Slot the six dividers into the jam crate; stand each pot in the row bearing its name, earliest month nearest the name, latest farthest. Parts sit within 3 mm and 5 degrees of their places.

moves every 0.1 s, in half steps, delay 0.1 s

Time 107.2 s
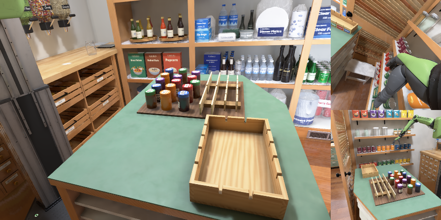C527 R376534298500600500582500443096t515488623i521606624m504606625r487607622e319435347

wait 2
Ri501500500r500489501
Ri502500500m501500500r500458494
Rm502500500r502436467
Rm502500500r503448447
Ri501500500r502476456
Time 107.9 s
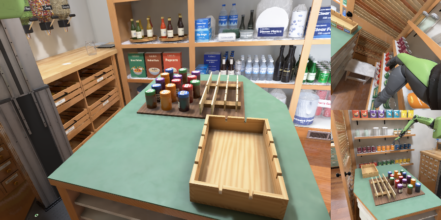C527 R376534298500600500582500443096t515488623i523605624m505606625r488565615e319435347

Rr501496478
Rr500499493
Rr500500495
R500506500
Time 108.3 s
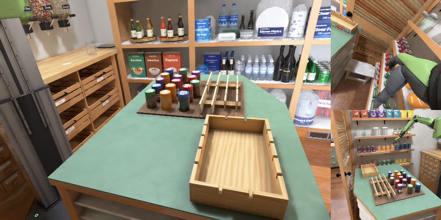C527 R376534298500600500582500443096t515488623i524605624m506606625r490540570e319435347

R500520500e500520500
R500536500e500536500
R500546500e502544500
R502546500e502546500
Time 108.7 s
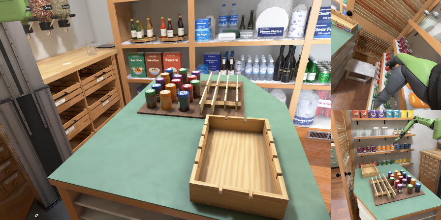C527 R376538298500600500582500443096t515488623i524605624m506606625r490540567e319438347

R502536500e500536500
R502518500e500520500
hold
hold
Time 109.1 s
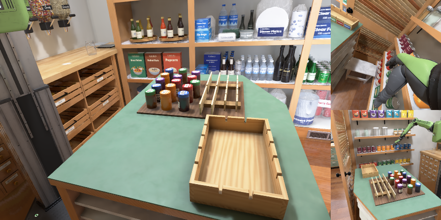C527 R376546298500600500582500443096t515488623i524605624m506606625r490540567e319446347

hold
hold
hold
B503500506
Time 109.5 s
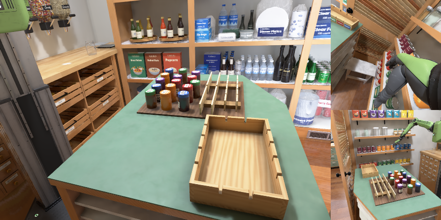C527 R376545298500600500582500443096t515488623i524605624m506606625r490540567e319446347

B509500518
B517501533
R510502499 B525501548
B531502559
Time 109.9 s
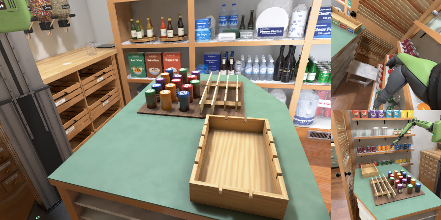C527 R390545299501600500586499448096t515488623i524605624m506606625r490540567e328446344

R510502501 B536502568
B539503573
B540503575
B539503574
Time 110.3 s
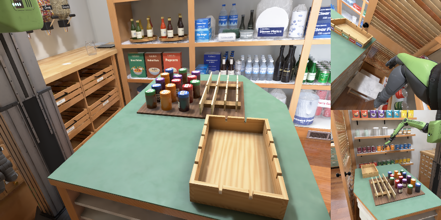C527 R439545306500600500594500466096t515488623i524605624m506606625r490540567e365446339

B537502569
B533502562
B528501552
B521501540
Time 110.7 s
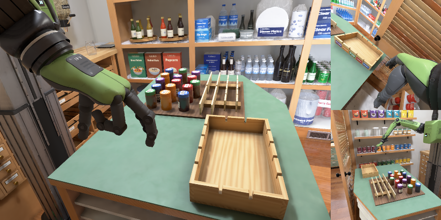C527 R483546323500600500599500485096t515488623i524605624m506606625r490540567e405446341

B513501525
R492498499 B505500512
R490498497 B501500509
B500500520
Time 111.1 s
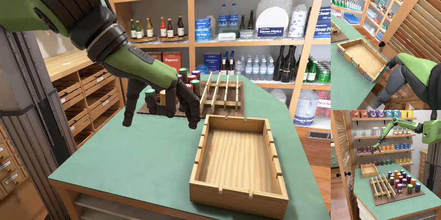C527 R496546330500600500600500492096t515488623i524605624m506606625r490540567e421446344

B500500536
R509500505 B500500550
B501500561
B501500569
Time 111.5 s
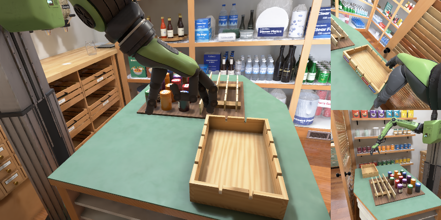C527 R509545344500600500600500503096t515488623i524605624m506606625r490540567e431446349

R498498502 B501500574
R498498502 B501501577
B501501578
B501501575
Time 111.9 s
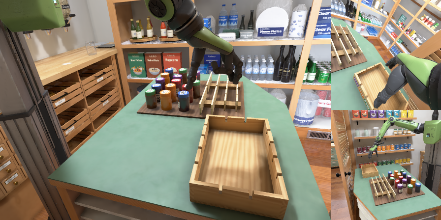C527 R531545378500600500597500524096t515488623i524605624m506606625r490540567e454446364

B501501569
B501501561
B500501550
R498498496 B500501537
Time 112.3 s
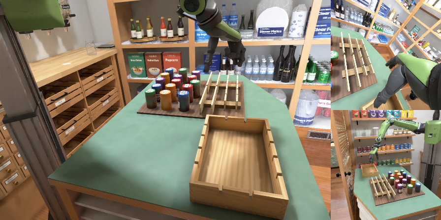C527 R544545411500600500591500542096t515488623i524605624m506606625r490540567e472446384

B500501523
R498500496
R500500496
R498500496
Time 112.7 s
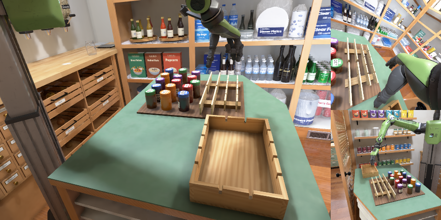C527 R547546420500600500588500547096t515488623i524605624m506606625r490540567e477446392

hold
hold
hold
R495494490506502495500t500505501i500492501m500495500 B500500500
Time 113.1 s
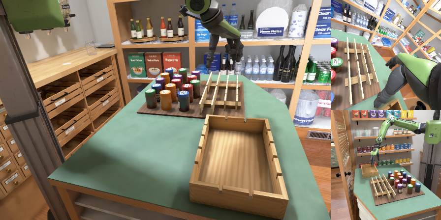C527 R546545420500600500588500547096t515488623i524605624m506606625r490540567e477446391

R488488477513506491500t500512501i500485501m500488500
R481484468523508486500i500486501m500488500
R479484466528510481500t500513500i500489500m500488500
R481488472530512479500t500512500i500489500m500488500
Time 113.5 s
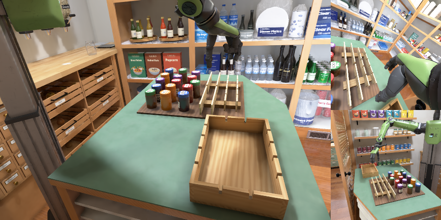C527 R544543415508599511590488543079t515499624i524591626m506595625r490540567e471449380

R488494481530516479500t500514500i500489500m500488500
R495500488530518481500t500514500i500489500m500488500
R499506494530518481500t500512500i500488500m500488500
R504510498530520481500t500510500i500488500m500488500
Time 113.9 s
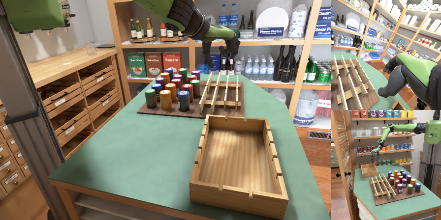C527 R543542412525592530590467527049t515515624i524578626m506580625r490540567e456465362

R508514501528522481500t500509500i500487500m500488500
R513520507528524481500t500509500i500494500m500488500
R520526516527526483500t500509500i500495500m500495500
R529534525525528488500t500503500m500496500
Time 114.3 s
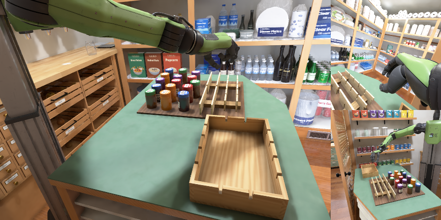C527 R546545413542580543587452504024t515526624i524565626m506565626r490540567e444492358

R539542534523530492500t500504500
R551550547520534496500t501507498i499495498m500494498r500500499
R560556561514534503500t500502500i500500499m500499500
R565558572507532513500i500501500
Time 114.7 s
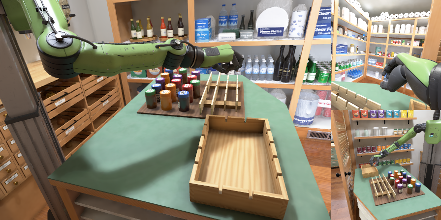C527 R554553421555571543583449477014t516533624i523561625m506561625r490540566e440521373

R568558578500528522500
R562554581493522531500
R554548579489514535500
R543540574487508537500
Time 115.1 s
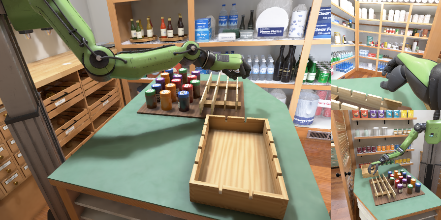C527 R567566437549581533585464463017t515531624i524563625m506563625r490540566e450536403

R533536569487502537500
R522530562485496538500
R513522555487494533500
R506512544491494527500
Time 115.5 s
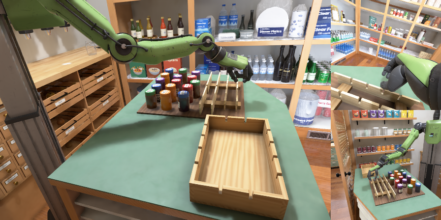C527 R573574451525593525592484465017t515531624i524563625m506563625r490540566e465530426

R501508530494494519500
R499502514
R498500504498498502500
hold
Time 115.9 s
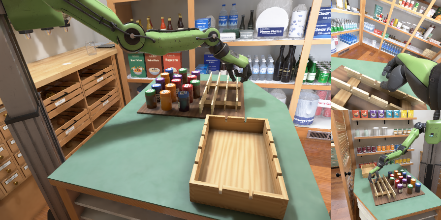C527 R573575457514596522595493469017t515531624i524563625m506563625r490540566e471523434

hold
R498512496
R495526492500502500500
R493538493500502502500
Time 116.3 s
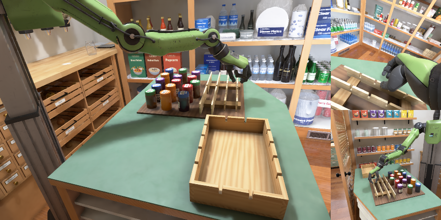C527 R573577456514597522595493469017t515531624i524563625m506563625r490540566e471524434

R498538496502502500500e502504504
R500532500
R500524500502500500500
R500510500
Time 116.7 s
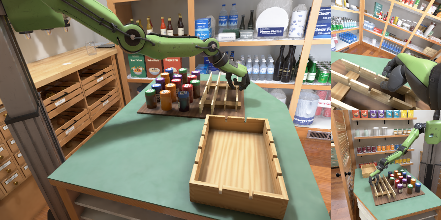C527 R572584455514596523595494468017t515531624i524563625m506563625r490540566e471524435

hold
hold
hold
Rt500504500i500496500m500495500
Rt500505500i500495500
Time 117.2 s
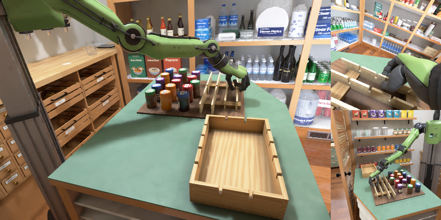C527 R572585455514596523595494468017t515531624i524563625m506563625r490540566e472524435

Rt500505500i500495500m500494500
Rt500505500i500494500m500494500
Rt500504500i500495500m500495500
Rt500504500i500494500m500494500
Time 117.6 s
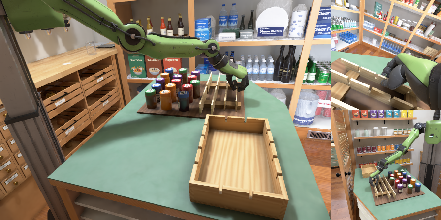C527 R572585455514596523595494468004t515537625i524557626m506556626r490540566e472524435

Rt500501500i500498500m500498499
Rt501509497i499496498m500495497r500500499
Rt502518493i498493497m500492495r500500497
Rt502522490i498491495m499490494
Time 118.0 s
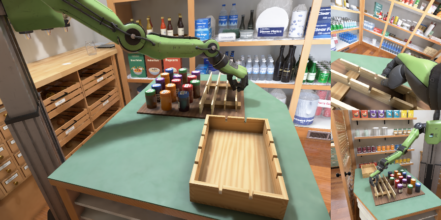C527 R572585455514596523595494468001t515538625i524554626m506554626r490540565e472524435

Rt502521491i498491496r500500497
Ri498489495m499488494r500500497
Ri498490496
Rr500501497
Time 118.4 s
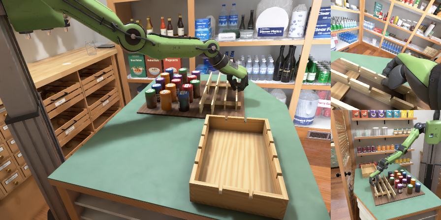C527 R572585455514596523595494468000t515539624i524554625m507554625r490540561e472524435

hold
Rt502520492r500500498
Rm497490495
hold
hold
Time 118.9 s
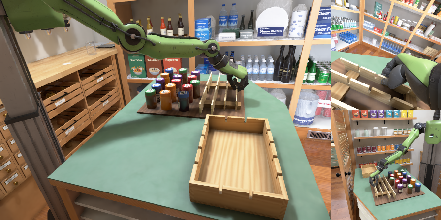C527 R572585455514596523595494468000t516539624i524554625m507554625r490541558e472524435

Rt501521491
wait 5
R500488500
R500472500500502500500
R500448500
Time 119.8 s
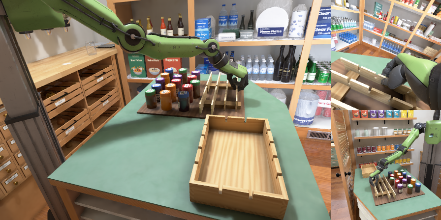C527 R572584455514596523595494468000t515539624i524554625m507554625r490541558e471524435

R498430502500504498500
R498418502
R498418502498504500500
R500434502
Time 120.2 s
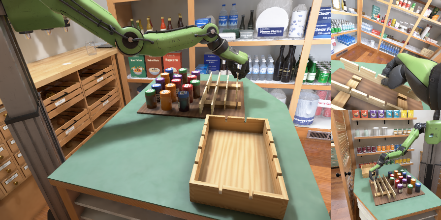C527 R572569455516596522594493466000t515539624i524554625m507554625r490541558e470526432

R502456502
R502478502
R500492500
hold
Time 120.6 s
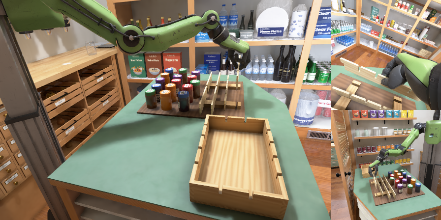C527 R572561455515596522593493465000t515539624i524554625m507554625r490541558e471525431

hold
R496504480500504498500
R492510457502510496500
R487514429501516494500
R482514411501520492500
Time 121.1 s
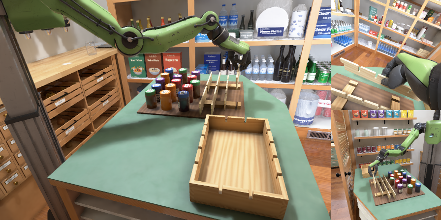C527 R571562451517596521592492462000t515539624i524554625m507554625r490541558e469526428

R476514400499520490500
R472512398497518488500
R470508396493512487500
R468504397493508485500
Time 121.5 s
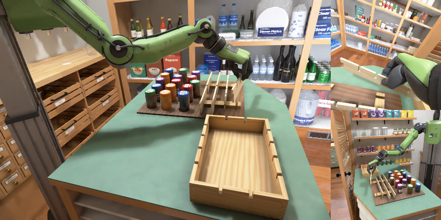C527 R567565431527595517585485449000t515539624i524554625m507554626r490541558e462531413

R464502397492504483500
R460502397490500481500
R456500400490494481500
R455500402492488483500
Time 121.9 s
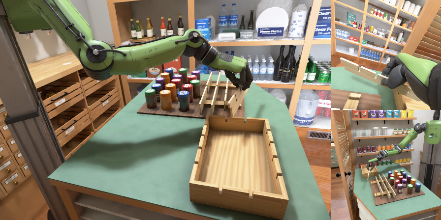C527 R560566410539592510580472448000t515539624i524554625m507554625r490541558e451531393

R451500408495484486500
R452502412497480492500
R452502418498478500500
R454502422499476508500
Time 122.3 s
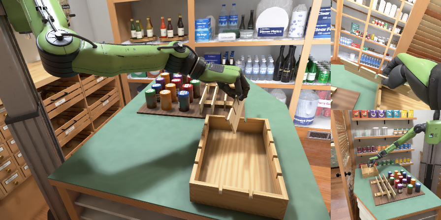C527 R551565390547588511582461458000t515539624i524554625m507554626r490541558e440518369

R457502428499478514500
R461502431500480522500
R466504433502486526500
R472506434503494530500
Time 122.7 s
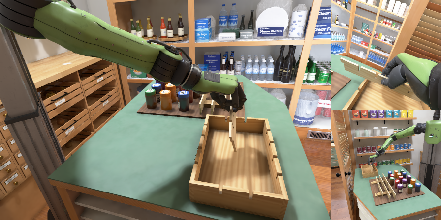C527 R542566375537591518591469472000t515539624i524554625m507554626r490541558e440493357

R476508440505502530500
R481506448505508528500
R486506459504508522500
R491504473503508514500
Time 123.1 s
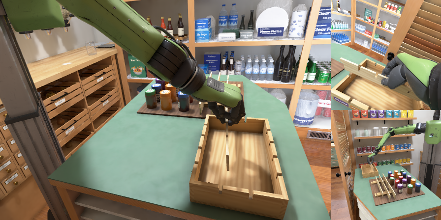C527 R536568362518596522595489472000t515539624i524554625m507554626r490541558e449476358

R495502484
R497500494500502502500
hold
hold
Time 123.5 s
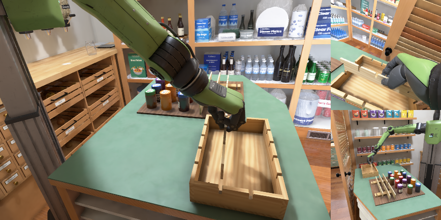C527 R534569359513596523595495469000t515539624i524554625m507554626r490541558e452474360

hold
hold
R500504500
R500516500e502516502
R500532500e502532502
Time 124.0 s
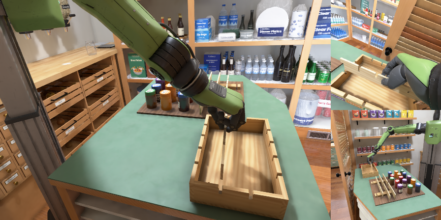C527 R534569359512597523595495469000t515539624i524554625m507554626r490541558e452474360

R500544502e502542500
R502542502e502542502
R502530500e502530502
hold
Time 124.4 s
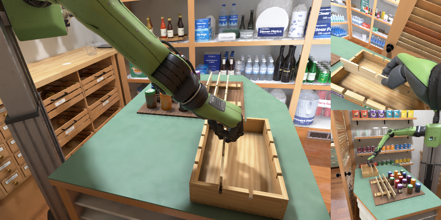C527 R534578359512597523595495469000t515539624i524554625m507554626r490541558e452482360

hold
hold
hold
hold
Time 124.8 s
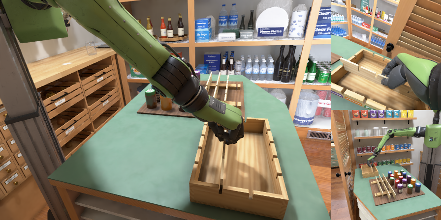C527 R534578359512597523595495469000t515539624i524554625m507554626r490541558e453483360

R500502500
R500512500e500512500
R498526502e500526500
R500536502e502536500
R502532500e502532502
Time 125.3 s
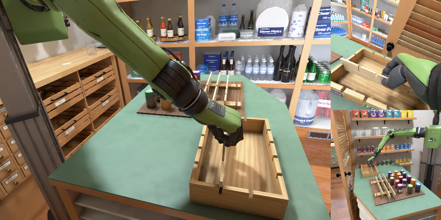C527 R534581359512597523595495469000t515539624i524554625m507554626r490541558e452486360

R502518500
hold
hold
hold
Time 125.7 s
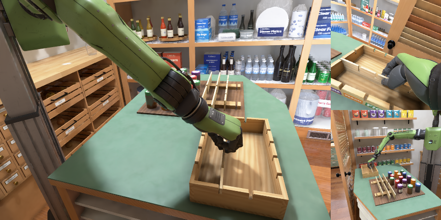C527 R534585359513597523595495469000t515539624i524553625m506554625r490541558e453490360

hold
Rt503517493i498492497m499492496
Rt501506498i499497499m500497499
Rt500499500i500501500m500501500
Rt500498500i500502500m500502500
Rt500497500i500503500m500503500
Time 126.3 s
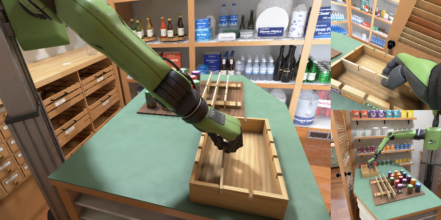C527 R534585359513597523595495469002t516537624i524555625m507555626r490541558e452490360

Rt500496500i500504500m500504500
Rt500494500i500507500m500507500r500500503
Rt500496500r500499505
Rr500499506
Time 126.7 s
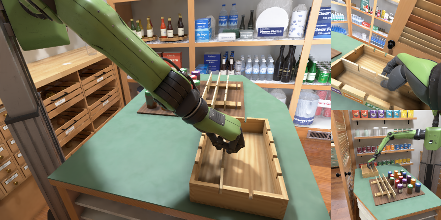C527 R534586359512597523595495469013t515532624i524560625m506560626r490541560e452490360

Ri499501500r500500505
hold
hold
hold
hold
